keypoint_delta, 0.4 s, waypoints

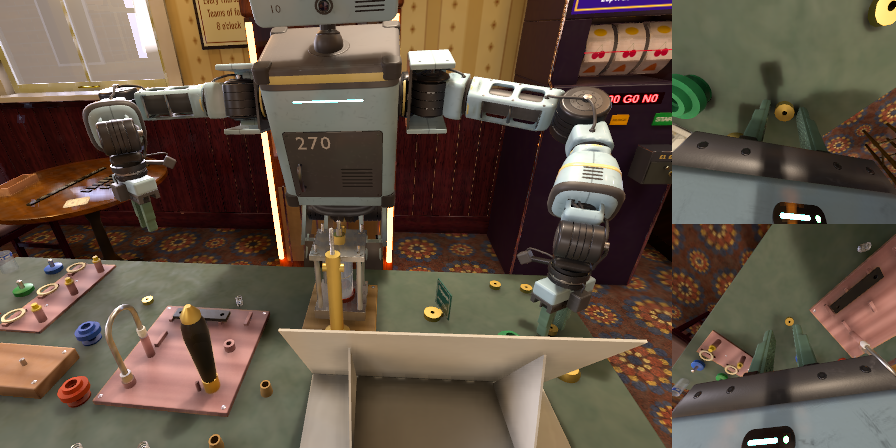R -466 384 758, 0 100 0, 78 0 -63, 26. L 426 568 566, 0 100 -1, 92 1 39, 38. Base. Camera 1346, -2 47 88, 100 5 0

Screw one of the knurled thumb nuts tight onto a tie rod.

R500500500 L501500500465500486534500515 B500500500
